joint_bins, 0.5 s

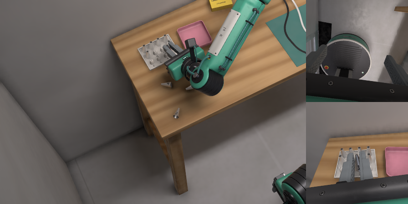R joints 37 57 -68 85 3 -97 -58, 541 -627 864, 13 -91 -39, -99 -14 1, 10. L joints 56 12 -74 98 -123 100 -103, 500 -37 929, 0 0 -100, 0 -100 0, 110. Torso joints 740. Camera 817 134 2186, -11 -42 -90, -90 43 -10

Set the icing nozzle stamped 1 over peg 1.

127 122 123 95 111 148 133 20 128 128 128 128 128 128 128 255 128
